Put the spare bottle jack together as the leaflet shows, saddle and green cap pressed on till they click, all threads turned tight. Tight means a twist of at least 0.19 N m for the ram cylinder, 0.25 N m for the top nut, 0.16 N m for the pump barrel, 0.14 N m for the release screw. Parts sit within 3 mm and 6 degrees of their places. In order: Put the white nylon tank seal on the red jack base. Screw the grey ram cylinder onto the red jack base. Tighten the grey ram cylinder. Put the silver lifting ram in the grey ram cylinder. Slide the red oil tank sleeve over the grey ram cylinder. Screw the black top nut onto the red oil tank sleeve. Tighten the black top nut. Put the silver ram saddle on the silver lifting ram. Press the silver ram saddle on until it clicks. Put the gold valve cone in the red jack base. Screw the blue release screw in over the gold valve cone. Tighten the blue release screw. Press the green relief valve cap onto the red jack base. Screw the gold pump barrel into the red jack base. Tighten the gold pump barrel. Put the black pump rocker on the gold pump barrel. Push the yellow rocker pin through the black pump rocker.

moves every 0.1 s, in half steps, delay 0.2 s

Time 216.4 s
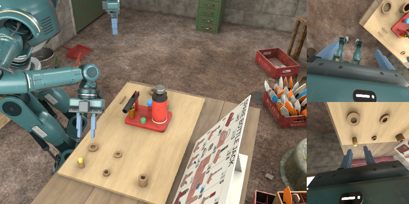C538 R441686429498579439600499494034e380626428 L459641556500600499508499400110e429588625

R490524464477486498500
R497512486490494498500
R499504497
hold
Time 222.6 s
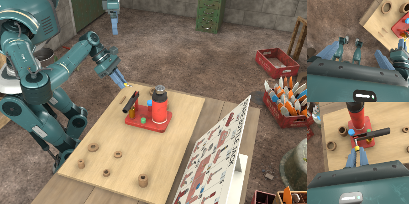C538 R470676495557579480465501406012e409638438 L459641556500600499508499400110e429588625

R503526499
R500528500
R500526500
R500518500
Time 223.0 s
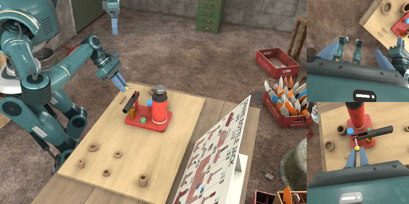C538 R471681495557580480465502406012e409639438 L459641556500600499508499400110e429588625

R500510500
R503504499
R505502498
R510500497
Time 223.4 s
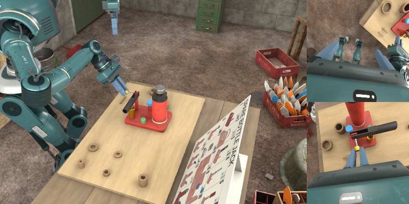C538 R471685495557580480465502406012e409640438 L459641556500600499508499400110e429588625

R512500496
R515500495
R515500493
R517500494
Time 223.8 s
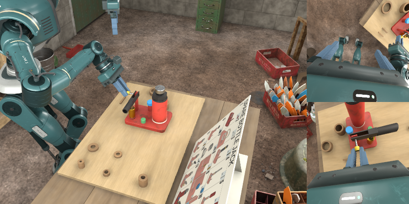C538 R473685494557580480465501406012e409640438 L459641556500600499508499400110e429588625

R517500494
R515500495
R512500496
hold
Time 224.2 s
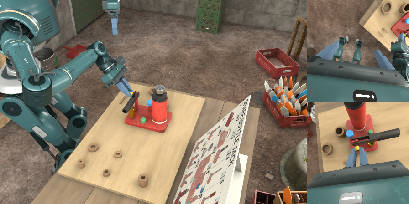C538 R477685493557580480465502406012e409640439 L459641556500600499508499400110e429588625

R503500499500500500500
hold
hold
R503500499500500500514
hold
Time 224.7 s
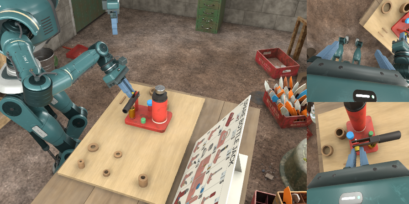C538 R478685492557580480465501406012e410640439 L459641556500600499508499400110e429588625

hold
hold
R495500502
R483500506
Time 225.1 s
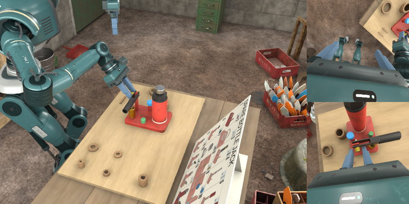C538 R478685492557580480465502406026e410640439 L459641556500600499508499400110e429588625

R466492511
R451478518
R452456518500500500534
R468432511
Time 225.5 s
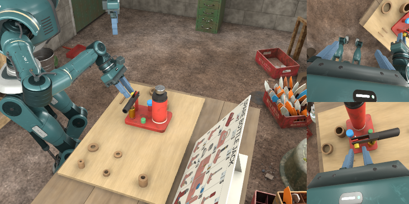C538 R475685494557580480465501406026e409640438 L459641556500600499508499400110e429588625

R483420506
R490418503
R495432502
R497452501
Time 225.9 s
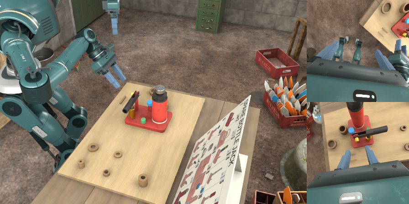C538 R467671497557580480465502406049e410636438 L459641556500600499508499400110e429588625

R499474502
R500490500
hold
hold
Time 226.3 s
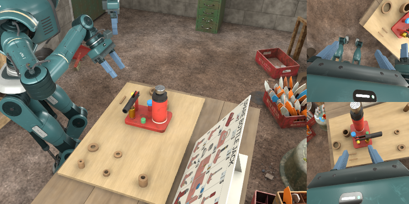C538 R466660497557580480465502406060e412633439 L459641556500600499508499400110e429588625

hold
hold
hold
hold
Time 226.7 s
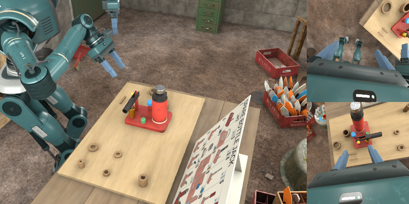C538 R466660497557580480465502406060e412633439 L459641556500600499508499400110e429588625

hold
hold
hold
hold
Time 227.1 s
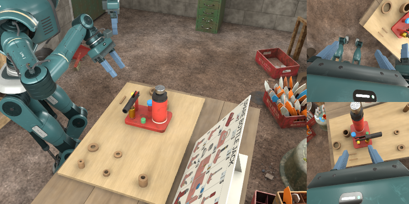C538 R466660497557580480465501406060e412633439 L459641556500600499508499400110e429588625

done
